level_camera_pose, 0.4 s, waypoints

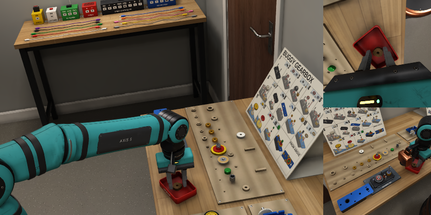R -40 900 980, 0 100 0, -99 0 -14, 34. Camera 928, -5 53 85, 99 10 0
R490725495500600500401500486034

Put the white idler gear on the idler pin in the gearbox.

R502718507500600500401500486039
